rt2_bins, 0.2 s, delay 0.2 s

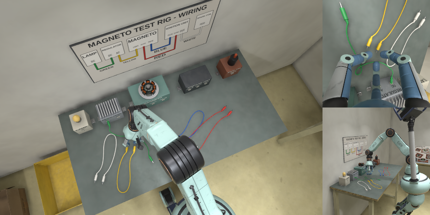R 411 174 908, -17 30 -94, 53 83 17, 23, tips 0 -19 146, 17 9 147, -17 10 147. Base. Camera 179 115 2003, 29 -13 -95, -38 -93 1

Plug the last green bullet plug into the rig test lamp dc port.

0 125 125 127 132 135 156 214 128 128 128 128 128 128 128 128 128 128 128 128
